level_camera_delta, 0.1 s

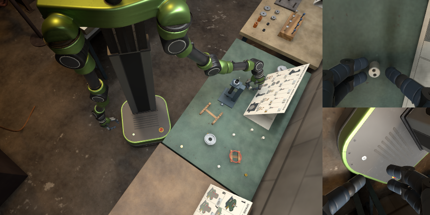R -424 1576 532, 52 84 13, 44 -40 81, 29, tips 0 -24 145, 12 23 147, -12 23 146. L 652 1277 717, 0 100 0, 81 0 -59, 24, tips 0 21 146, 12 -20 147, -12 -20 147. Base. Camera 2042, -2 92 40, 100 2 0

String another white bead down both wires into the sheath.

R500500500500500500499i500500500m500500500 L500503500500500500501t500500500i500500500m500499500 B500500500
